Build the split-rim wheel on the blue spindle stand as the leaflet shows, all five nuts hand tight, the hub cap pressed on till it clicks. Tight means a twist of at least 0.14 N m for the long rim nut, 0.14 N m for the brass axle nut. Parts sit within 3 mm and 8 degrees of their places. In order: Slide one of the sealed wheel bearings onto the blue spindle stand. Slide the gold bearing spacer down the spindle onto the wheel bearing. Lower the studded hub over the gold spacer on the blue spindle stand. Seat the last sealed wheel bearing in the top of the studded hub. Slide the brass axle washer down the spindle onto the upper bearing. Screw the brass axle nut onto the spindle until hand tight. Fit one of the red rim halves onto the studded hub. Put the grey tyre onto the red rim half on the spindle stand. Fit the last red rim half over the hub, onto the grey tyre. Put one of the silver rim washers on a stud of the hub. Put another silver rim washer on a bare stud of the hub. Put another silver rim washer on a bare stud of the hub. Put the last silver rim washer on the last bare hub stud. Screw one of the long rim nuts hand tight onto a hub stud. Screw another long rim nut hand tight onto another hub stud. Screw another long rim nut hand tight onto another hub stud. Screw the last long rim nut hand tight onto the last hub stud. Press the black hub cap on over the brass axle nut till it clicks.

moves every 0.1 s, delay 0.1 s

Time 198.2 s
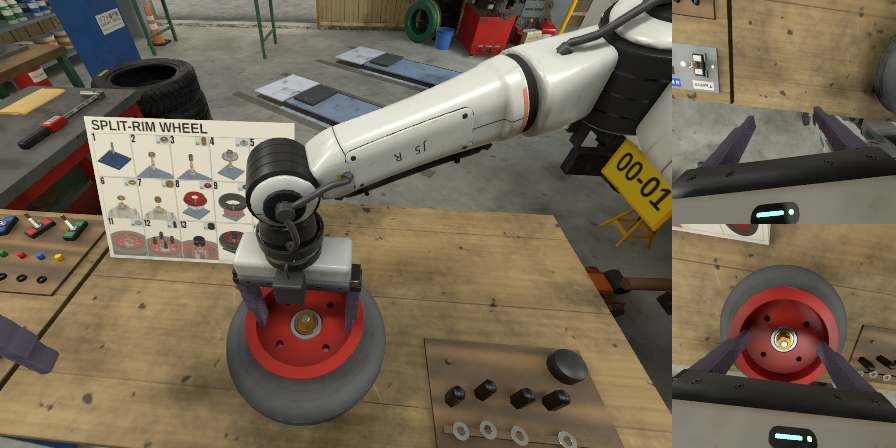C546 R493610300500600500600500491121e564521309 L404594278500600500599500517104e367534213

R500505500
R500505500
R500505500
R500507500
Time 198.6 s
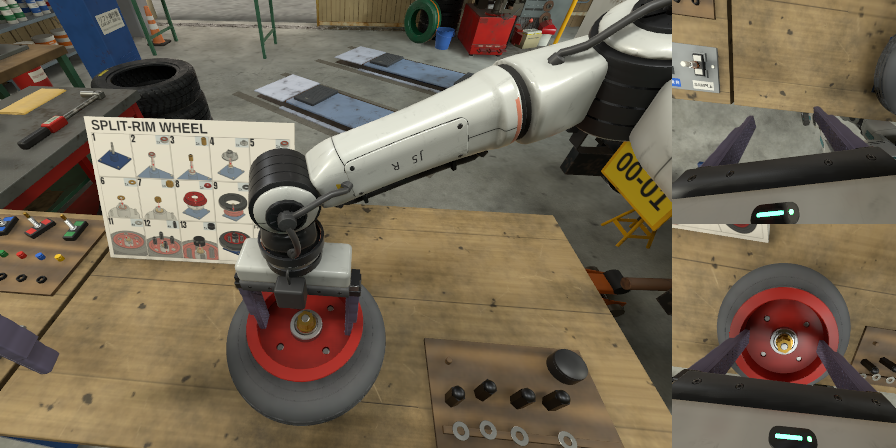C546 R492613300500600500600500491121e563522309 L404594278500600500599500517104e367534213

R500508500
R500507500
R500505500
R500504500
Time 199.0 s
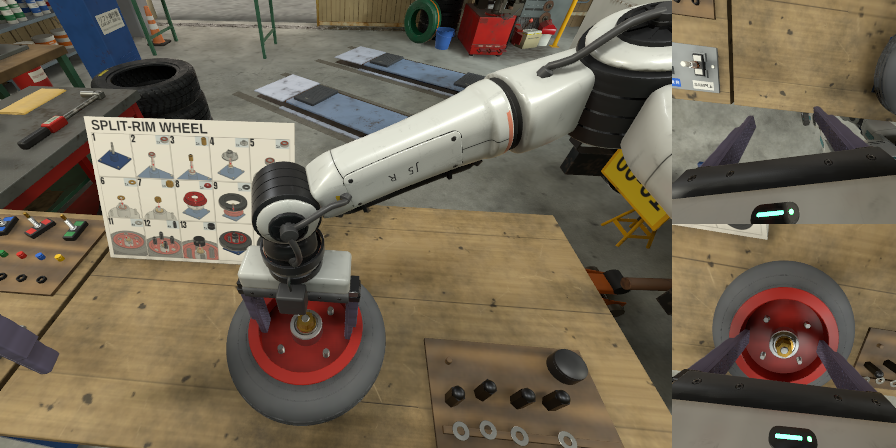C546 R492616300500600500600500491121e563524309 L404594278500600500599500517104e367534213

R500504500
hold
hold
R500501500500500500500
